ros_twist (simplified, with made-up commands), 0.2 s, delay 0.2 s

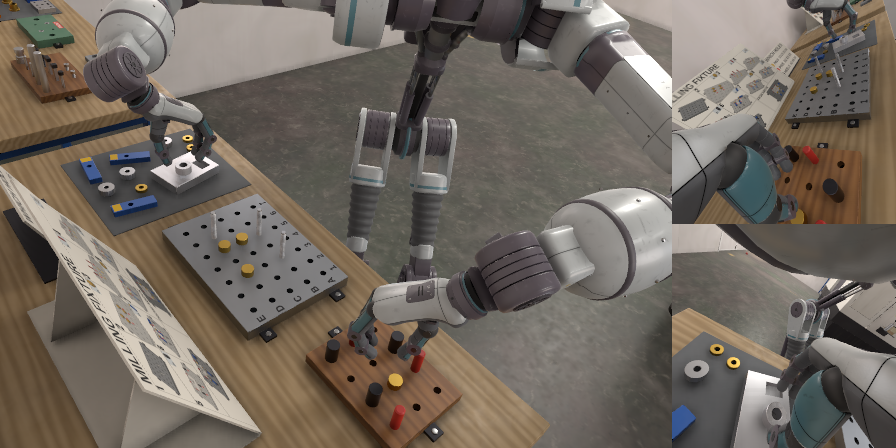R 195 -541 68, -1 1 -100, -58 82 2, 48, tips 21 24 153, 34 92 155, 9 92 154. L 679 -93 90, 0 -4 -100, 9 100 -4, 31, tips 21 -32 153, 33 -84 154, 9 -83 154. Camera 1188 -231 755, -76 4 -64, -4 99 12

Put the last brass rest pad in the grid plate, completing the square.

right_twist: {linear: {x: 0.000, y: 0.000, z: 0.000}, angular: {x: 0.00, y: 0.00, z: 0.00}}
right_gripper: {position: 0.048}
right_thumb: {thumb_x: 0.000, thumb_y: 0.000, thumb_z: 0.000}
right_index: {index_x: 0.000, index_y: 0.000, index_z: 0.000}
right_middle: {middle_x: 0.000, middle_y: 0.000, middle_z: 0.000}
left_twist: {linear: {x: 0.012, y: 0.014, z: -0.092}, angular: {x: 0.02, y: 0.00, z: -0.16}}
left_gripper: {position: 0.031}
left_thumb: {thumb_x: 0.000, thumb_y: 0.000, thumb_z: 0.000}
left_index: {index_x: 0.000, index_y: 0.000, index_z: 0.000}
left_middle: {middle_x: 0.000, middle_y: 0.000, middle_z: 0.000}
